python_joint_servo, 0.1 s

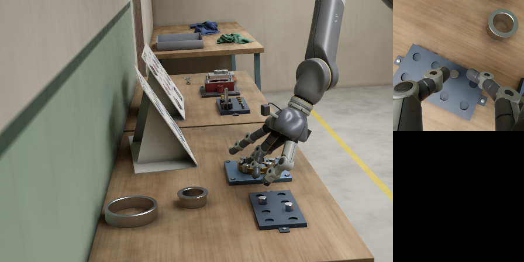R joints -25 41 26 112 80 -26 22, 539 451 88, 48 31 -82, 57 -82 2, 27, tips 0 -26 176, 30 125 157, 0 24 178, -30 123 158. Torso joints 820. Base. Camera 434 1893 612, 18 -95 -27, -98 -17 -6
arm.servo_j([-0.436, 0.723, 0.457, 1.947, 1.389, -0.446, 0.391])
arm.gripper.move(0.027)
arm.move_thumb(0.000, -0.026, 0.176)
arm.move_index(0.030, 0.125, 0.157)
arm.move_middle(0.000, 0.024, 0.178)
arm.move_ring(-0.030, 0.123, 0.158)
torso.move(0.820)
base.move(0.000, 0.000, 0.000)

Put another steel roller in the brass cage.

arm.servo_j([-0.434, 0.787, 0.468, 1.931, 1.284, -0.477, 0.492])
arm.move_index(0.030, 0.124, 0.157)
arm.move_ring(-0.030, 0.125, 0.157)
